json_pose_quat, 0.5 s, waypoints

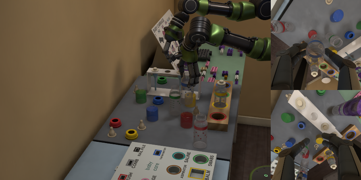R 613 85 200, -2 0 -100, -67 -74 1, 32, tips 0 -25 145, 12 24 147, -12 24 146. L 518 289 195, 1 0 -100, 66 -75 0, 42, tips 0 30 145, 12 -30 147, -12 -29 147. Base. Camera 280 1614 831, 29 -85 -45, -95 -30 -5
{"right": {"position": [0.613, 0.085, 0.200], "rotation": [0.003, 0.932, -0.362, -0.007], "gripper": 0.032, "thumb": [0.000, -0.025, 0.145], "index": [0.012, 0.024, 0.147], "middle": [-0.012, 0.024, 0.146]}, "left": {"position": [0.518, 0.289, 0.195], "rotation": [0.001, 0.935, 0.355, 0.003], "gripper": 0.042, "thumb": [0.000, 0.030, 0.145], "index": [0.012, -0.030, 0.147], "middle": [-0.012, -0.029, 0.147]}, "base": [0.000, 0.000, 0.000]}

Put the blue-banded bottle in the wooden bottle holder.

{"right": {"position": [0.718, 0.043, 0.165], "rotation": [0.001, 0.892, -0.451, 0.001], "thumb": [0.000, -0.026, 0.146], "middle": [-0.012, 0.024, 0.147]}, "left": {"position": [0.472, 0.157, 0.204], "rotation": [0.000, 0.934, 0.358, 0.003], "gripper": 0.028, "thumb": [0.000, 0.020, 0.142], "index": [0.012, -0.021, 0.145], "middle": [-0.012, -0.021, 0.145]}, "base": [-0.001, 0.000, -0.001]}
